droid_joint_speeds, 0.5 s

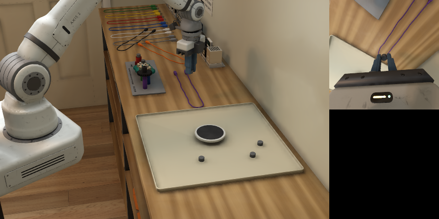R joints -1 45 83 0 51 80, 684 11 130, 0 0 -100, 98 19 0, 17. Torso joints 580. Base. Camera -367 -1116 837, 55 67 -49, 77 -64 -1

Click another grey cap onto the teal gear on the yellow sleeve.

[-0.39, 0.03, -0.11, -0.01, 0.07, 1.05, 0.92, 0.000, 0.000, 0.000, 0.000]
